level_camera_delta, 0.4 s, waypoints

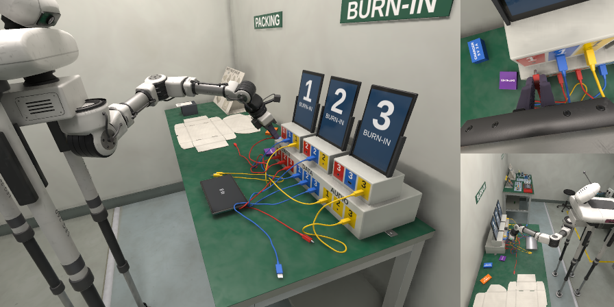R 143 408 945, 49 86 15, 29 0 -96, 11. Base. Camera 546, -4 45 89, 100 10 0

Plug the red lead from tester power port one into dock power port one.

R513500503500500502489 B500501500
